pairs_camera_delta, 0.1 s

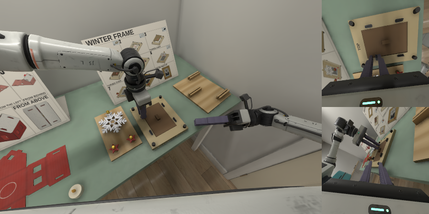R 151 63 500, -99 10 12, 14 27 95, 26. L -83 31 551, 0 62 79, 50 68 -53, 18. Base. Head -4 52. Camera 1284, 0 -62 -79

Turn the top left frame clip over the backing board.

R: position x=+0 y=+0 z=+0 | L: position x=+1 y=-4 z=-6 rotation rx=+0.0 ry=+2.5 rz=+3.1 grip=+1 | base forward=+0 left=+0 turn_left=+0.0 | head pan=-0.1 tilt=+0.0
